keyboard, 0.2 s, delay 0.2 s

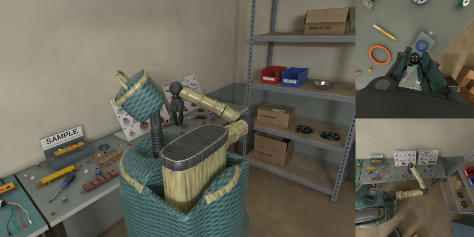R -34 624 1422, 0 100 0, 89 0 -45, 25. Base. Camera 735, -2 39 92, 100 6 0

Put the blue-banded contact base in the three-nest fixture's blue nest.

> d21 f20 w12 x6
